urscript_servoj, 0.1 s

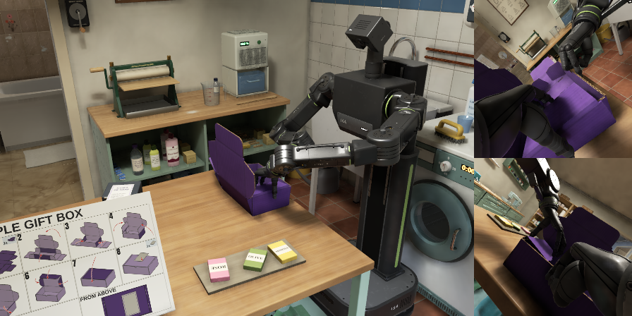R joints 33 29 -63 125 -15 -69 65, 491 3 59, 52 22 -83, 81 18 56, 0, tips 17 37 67, 15 39 104, 5 37 63, -8 34 56, -18 32 51. L joints 85 31 -93 69 127 -58 -65, 582 69 74, 0 -12 -99, 0 99 -12, 81, tips 12 7 104, 17 -85 106, 3 -94 103, -10 -83 103, -24 -82 89. Torso joints 664. Base. Camera 1286 1137 765, -44 -80 -41, -87 49 -3
servoj([0.5722, 0.5017, -1.1008, 2.1828, -0.2610, -1.1968, 1.1301]) # right
rq_move(255) # right
set_thumb([0.017, 0.037, 0.067]) # right
set_index([0.015, 0.039, 0.104]) # right
set_middle([0.005, 0.037, 0.063]) # right
set_ring([-0.008, 0.034, 0.056]) # right
set_little([-0.018, 0.032, 0.051]) # right
servoj([1.4792, 0.5409, -1.6275, 1.2086, 2.2198, -1.0206, -1.1364]) # left
rq_move(0) # left
set_thumb([0.012, 0.007, 0.104]) # left
set_index([0.017, -0.085, 0.106]) # left
set_middle([0.003, -0.094, 0.103]) # left
set_ring([-0.010, -0.083, 0.103]) # left
set_little([-0.024, -0.082, 0.089]) # left
set_torso([0.664])
set_base([0.000, 0.000, 0.0000])

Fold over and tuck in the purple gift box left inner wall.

servoj([0.5710, 0.5019, -1.1015, 2.1816, -0.2629, -1.1952, 1.1311]) # right
set_index([0.014, 0.041, 0.105]) # right
set_little([-0.019, 0.033, 0.051]) # right
servoj([1.4843, 0.5637, -1.6340, 1.2404, 2.2077, -1.0082, -1.1148]) # left
set_thumb([0.012, 0.011, 0.103]) # left
set_index([0.018, -0.092, 0.102]) # left
set_middle([0.003, -0.092, 0.105]) # left
set_ring([-0.010, -0.090, 0.102]) # left
set_little([-0.023, -0.087, 0.086]) # left
set_base([0.000, 0.000, -0.0001])
